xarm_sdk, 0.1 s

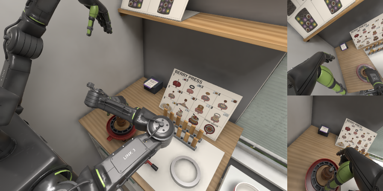R 438 7 1062, 9 19 -98, 94 -34 2, 72, tips 15 -12 123, 15 106 124, 6 44 76, -10 40 66, -21 39 59. L 499 93 1439, -22 -3 -97, -97 -9 22, 96, tips 15 12 123, 21 -106 124, 4 -106 125, -13 -107 122, -28 -104 102. Base. Camera 107 -417 1651, 58 43 -69, 58 -81 -2
right.set_servo_cartesian([437.7, 6.8, 1061.9, 178.9, -12.1, 70.4])
right.set_gripper_position(640)
right.move_thumb(14.8, -12.5, 122.8)
right.move_index(15.3, 105.9, 123.6)
right.move_middle(6.2, 43.8, 76.2)
right.move_ring(-10.3, 40.4, 65.6)
right.move_little(-21.3, 39.1, 59.3)
left.set_servo_cartesian([499.4, 93.4, 1439.4, 167.0, -0.7, -84.8])
left.set_gripper_position(850)
left.move_thumb(15.1, 12.0, 123.1)
left.move_index(21.1, -105.6, 124.2)
left.move_middle(4.0, -106.2, 125.3)
left.move_ring(-12.5, -106.9, 121.5)
left.move_little(-28.1, -104.4, 102.2)
base.move(0.0, 0.0, 0.0)

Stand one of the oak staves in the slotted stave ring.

right.set_servo_cartesian([443.7, 0.4, 1061.8, 178.7, -11.4, 71.5])
right.set_gripper_position(501)
right.move_thumb(14.8, 4.5, 124.8)
right.move_index(15.3, 94.9, 125.6)
right.move_middle(5.9, 43.4, 74.8)
right.move_ring(-10.4, 40.8, 65.3)
right.move_little(-21.5, 39.2, 58.6)
left.set_servo_cartesian([499.3, 93.7, 1439.4, 167.0, -0.7, -84.8])
